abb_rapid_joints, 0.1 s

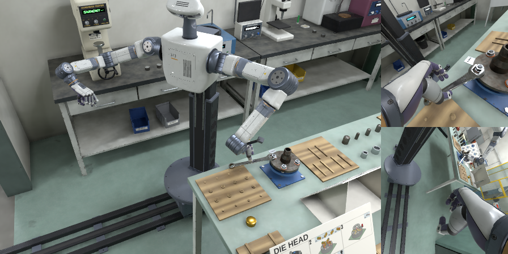R joints 17 65 -5 92 -74 100 76, 439 -421 993, 24 9 -97, -36 93 0, 22, tips 16 21 107, 17 72 108, 7 44 74, -10 40 66, -22 39 60. L joints -59 114 13 108 112 -81 -124, 246 465 894, -21 33 -92, 89 45 -4, 34, tips 15 -22 124, 24 -71 125, 7 -72 125, -10 -40 66, -21 -39 59. Torso joints 750. Base. Camera 1307 775 1906, -67 -41 -61, -52 85 -1
T_ROB_R: MoveAbsJ [17.0,65.4,-4.7,92.1,-73.9,99.5,76.3], vmax, fine, tool0;
T_ROB_R: g_MoveTo 21.9;
T_ROB_R: Set_thumb [16.2,21.1,106.5];
T_ROB_R: Set_index [16.6,72.3,107.7];
T_ROB_R: Set_middle [6.5,43.7,74.1];
T_ROB_R: Set_ring [-9.9,40.1,66.1];
T_ROB_R: Set_little [-21.7,38.6,59.6];
T_ROB_L: MoveAbsJ [-58.9,113.6,13.0,107.5,111.7,-80.8,-124.4], vmax, fine, tool0;
T_ROB_L: g_MoveTo 34.3;
T_ROB_L: Set_thumb [15.0,-22.1,124.0];
T_ROB_L: Set_index [23.8,-71.2,125.2];
T_ROB_L: Set_middle [6.5,-71.6,125.0];
T_ROB_L: Set_ring [-9.6,-40.5,66.3];
T_ROB_L: Set_little [-21.5,-39.2,59.2];
Set_torso [749.9];
Set_base [0.0,0.0,0.0];

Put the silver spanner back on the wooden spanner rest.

T_ROB_R: MoveAbsJ [16.9,65.4,-4.7,92.2,-73.9,99.5,76.3], vmax, fine, tool0;
T_ROB_R: g_MoveTo 22.0;
T_ROB_R: Set_thumb [16.2,21.5,107.0];
T_ROB_R: Set_index [16.6,72.9,107.7];
T_ROB_R: Set_middle [6.6,43.8,74.2];
T_ROB_R: Set_ring [-10.0,40.0,66.0];
T_ROB_R: Set_little [-21.4,38.6,59.5];
T_ROB_L: MoveAbsJ [-59.4,113.5,13.0,107.3,111.5,-80.5,-124.7], vmax, fine, tool0;
T_ROB_L: g_MoveTo 34.5;
T_ROB_L: Set_thumb [15.1,-21.9,124.0];
T_ROB_L: Set_index [23.8,-70.9,125.2];
T_ROB_L: Set_middle [6.5,-71.6,124.9];
T_ROB_L: Set_ring [-9.7,-40.5,66.4];
T_ROB_L: Set_little [-21.1,-38.6,59.0];
Set_base [-0.1,0.0,0.0];
